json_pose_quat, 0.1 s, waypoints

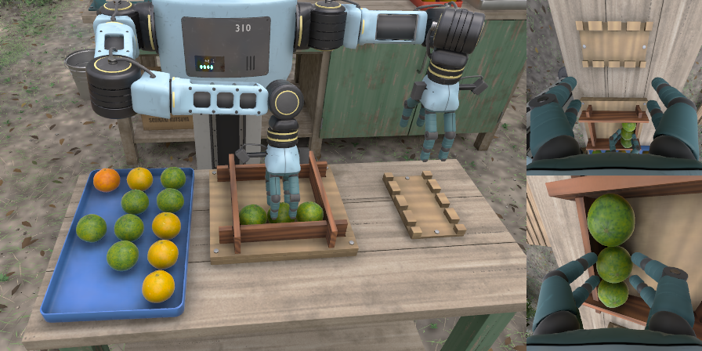R 432 99 76, 33 0 -94, -94 0 -33, 44, tips 19 -30 131, 19 31 131, -19 31 131, -19 -30 131. L 379 389 200, 0 0 -100, 100 1 0, 100, tips 19 58 131, 19 -58 131, -19 -58 131, -19 58 131. Base. Camera 1055 -17 692, -76 9 -65, 10 99 3
{"right": {"position": [0.432, 0.099, 0.076], "rotation": [0.116, -0.699, 0.696, -0.119], "gripper": 0.044, "thumb": [0.019, -0.030, 0.131], "index": [0.019, 0.031, 0.131], "middle": [-0.019, 0.031, 0.131], "ring": [-0.019, -0.030, 0.131]}, "left": {"position": [0.379, 0.389, 0.200], "rotation": [0.001, -0.705, -0.709, 0.001], "gripper": 0.100, "thumb": [0.019, 0.058, 0.131], "index": [0.019, -0.058, 0.131], "middle": [-0.019, -0.058, 0.131], "ring": [-0.019, 0.058, 0.131]}, "base": [0.000, 0.000, 0.000]}

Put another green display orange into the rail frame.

{"right": {"position": [0.419, 0.085, 0.103], "gripper": 0.058, "thumb": [0.019, -0.037, 0.131], "index": [0.019, 0.038, 0.131], "middle": [-0.019, 0.037, 0.131], "ring": [-0.019, -0.037, 0.131]}, "left": {"gripper": 0.099, "thumb": [0.019, 0.057, 0.131]}}
